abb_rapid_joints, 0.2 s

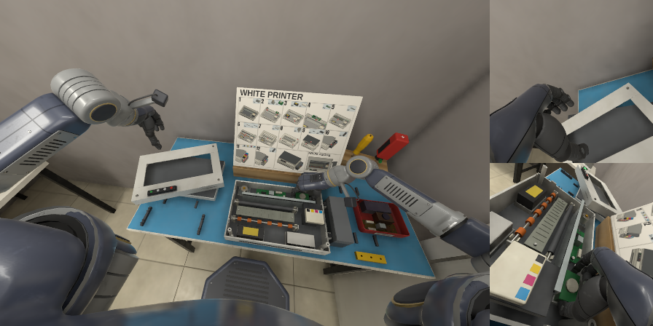R joints 63 69 -103 92 103 -59 -62, 415 -170 837, -5 2 -100, 11 99 1, 30, tips 14 15 124, 14 76 125, 6 45 63, -10 43 56, -22 42 51. L joints 81 91 -71 119 68 -84 59, 441 335 1072, 4 -4 -100, -92 -38 -2, 68, tips 15 -5 124, 21 -88 126, 3 -88 126, -12 -88 122, -27 -90 109. Torso joints 579. Base. Camera 106 11 1432, 60 9 -80, 15 -99 0
T_ROB_R: MoveAbsJ [62.5,68.8,-103.1,91.8,103.2,-59.2,-62.0], vmax, fine, tool0;
T_ROB_R: g_MoveTo 30.4;
T_ROB_R: Set_thumb [14.2,15.1,124.4];
T_ROB_R: Set_index [14.2,76.3,125.2];
T_ROB_R: Set_middle [6.2,44.7,62.6];
T_ROB_R: Set_ring [-9.9,43.2,55.7];
T_ROB_R: Set_little [-21.7,41.7,50.7];
T_ROB_L: MoveAbsJ [81.4,91.0,-71.4,118.5,68.1,-83.7,59.2], vmax, fine, tool0;
T_ROB_L: g_MoveTo 67.9;
T_ROB_L: Set_thumb [15.3,-4.9,124.2];
T_ROB_L: Set_index [21.0,-87.8,125.5];
T_ROB_L: Set_middle [3.5,-87.9,125.6];
T_ROB_L: Set_ring [-12.4,-88.5,121.8];
T_ROB_L: Set_little [-27.4,-90.2,108.9];
Set_torso [578.7];
Set_base [0.0,0.0,0.0];

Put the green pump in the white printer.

T_ROB_R: g_MoveTo 28.1;
T_ROB_R: Set_thumb [14.7,14.5,124.3];
T_ROB_R: Set_index [14.3,76.8,125.2];
T_ROB_R: Set_middle [6.2,44.7,62.5];
T_ROB_R: Set_ring [-10.0,43.5,55.5];
T_ROB_R: Set_little [-21.3,41.7,50.7];
T_ROB_L: g_MoveTo 68.2;
T_ROB_L: Set_thumb [15.4,-4.5,124.2];
T_ROB_L: Set_index [21.0,-88.0,125.5];
T_ROB_L: Set_middle [3.5,-88.1,125.6];
T_ROB_L: Set_ring [-12.4,-88.6,121.8];
T_ROB_L: Set_little [-27.6,-91.1,108.9];
Set_base [-0.1,0.1,0.0];
